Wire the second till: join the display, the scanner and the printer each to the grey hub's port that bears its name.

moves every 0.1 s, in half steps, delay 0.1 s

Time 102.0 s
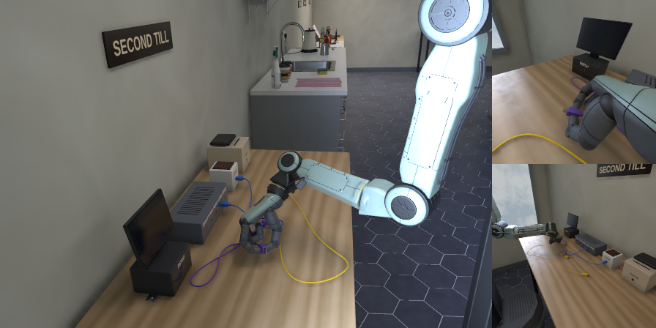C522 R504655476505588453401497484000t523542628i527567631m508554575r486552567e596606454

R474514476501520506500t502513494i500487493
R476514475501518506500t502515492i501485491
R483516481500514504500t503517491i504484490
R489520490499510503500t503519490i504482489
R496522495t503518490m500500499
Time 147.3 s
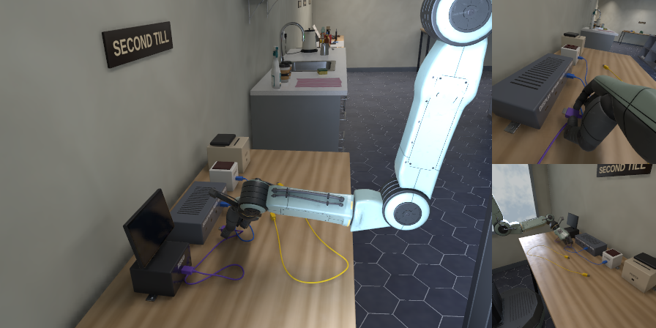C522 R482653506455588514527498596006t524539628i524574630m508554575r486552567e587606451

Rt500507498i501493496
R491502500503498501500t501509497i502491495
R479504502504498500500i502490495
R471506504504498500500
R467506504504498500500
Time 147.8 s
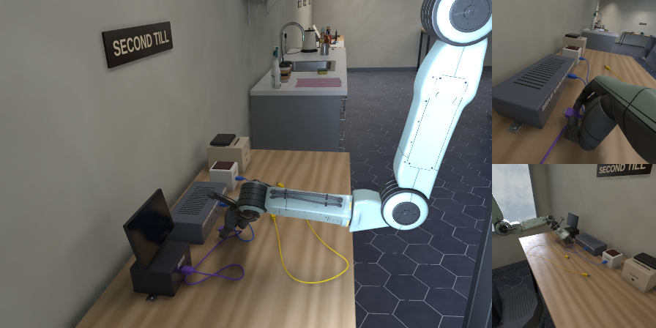C522 R478654506455588516526496596006t524539628i524574630m508554575r486552567e584605452

R471504504504498500500
R477502503
R486500502
R490498502
R494500502498500501500
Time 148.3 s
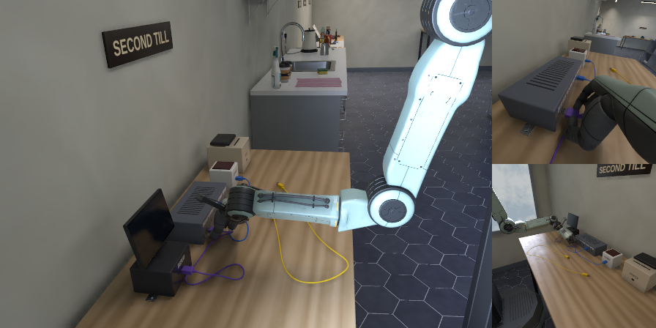C522 R472655507454587517525494597006t524539628i524574630m508554575r486552567e579604453

R497502503498502501500
R497504503498502501500t501511496i502488494
R495504504496504502500t501514495i502486493
R494502502494506501500t502516493i503484491
R494500501494506501500t502518492i503482490
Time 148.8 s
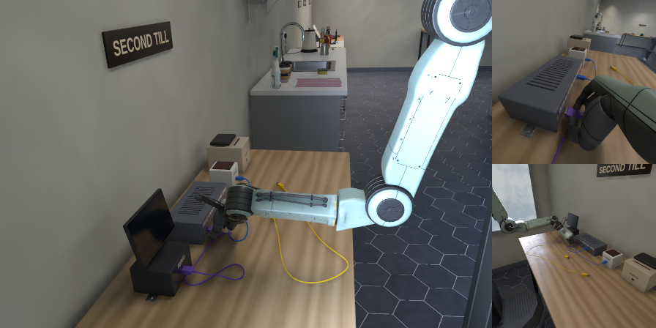C522 R471655508454587516527497596006t522539628i524574630m508554575r486552567e577604453

R494500501494506501500t503520491i504480489
R492498501493506503500t503521490i504480488
R492498501494504502500
hold
Ri501479487
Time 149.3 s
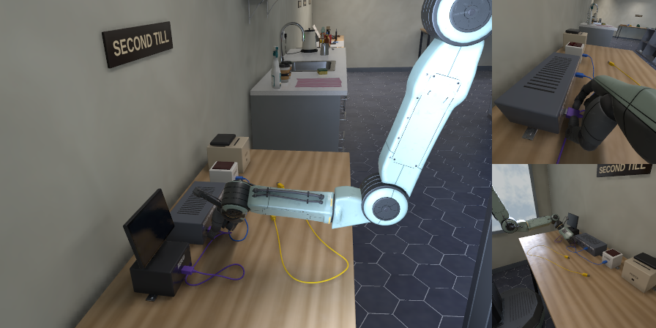C522 R471655508453587514532502595005t521540628i527574631m508554575r486552567e576603454

hold
hold
hold
Rt506522488i503476484
Rt506525487i503474483
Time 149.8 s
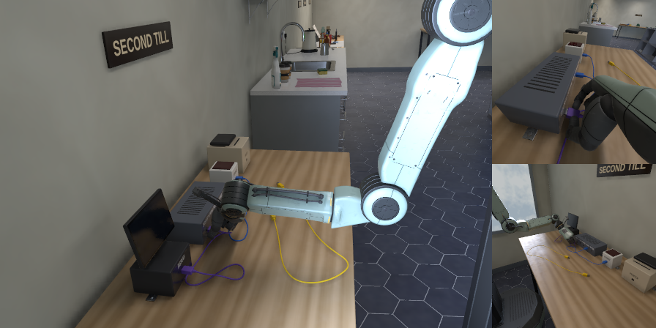C522 R471655508453587514532502595005t521540628i526574631m508554575r486552567e576603454

R492500501499502498500t507525486
R490500502498502496500
R487498501498502496500
R486498502497504497500t506526485
R482498504497504497500
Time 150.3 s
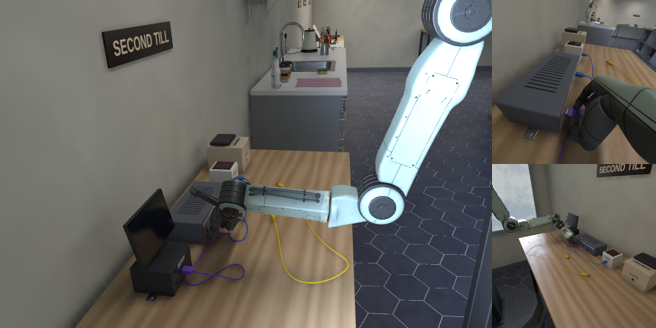C522 R471655507456589513535503594006t521540628i524574631m508554575r486552567e573602454

R479496502
R481496502499502498500
R486498502498502496500
hold
hold
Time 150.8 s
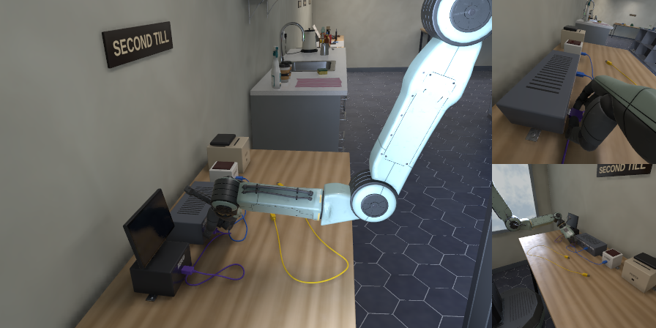C522 R469655508458590513537503593006t521540628i524574631m508554575r486552567e570601455

hold
R488498503
R486498502501498497500
R484496503503498497500
R484496503503498497500
R482496504503498497500
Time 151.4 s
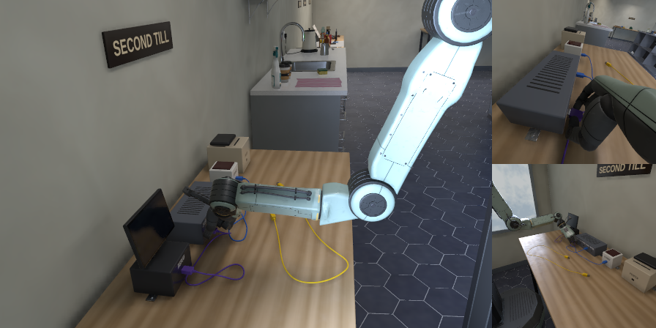C522 R469655508461591515536501593006t521540628i524574631m508554575r486552567e568601455

R480496504504498498500
R480496504502498499500t505526485
R482496504502498499500
hold
R489498500
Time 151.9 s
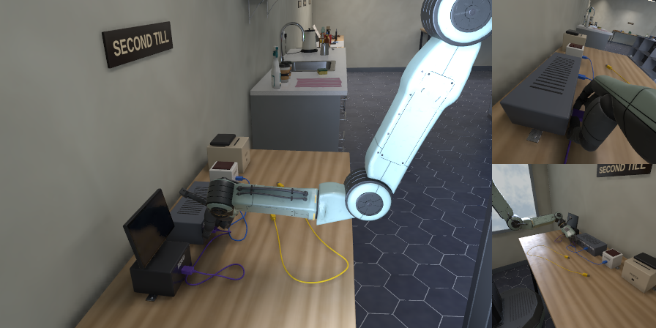C522 R468654508462591516535498593005t519540628i524575631m508554575r486552567e567600455

hold
hold
R491500500
R496500500500498500500
R497502499
R499502498t505520489i504480488
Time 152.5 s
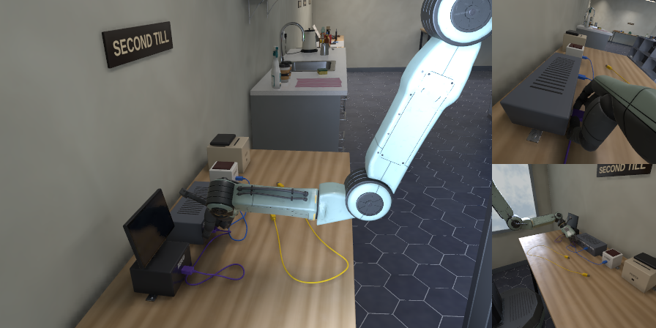C522 R468654508462591516535498594005t519540628i524574631m508554575r486552567e567601455

Rt501507497i501492497
R497502499t499500500i499500500
Rt499499500i499501500
Rt500498500i500501500
Ri500501500
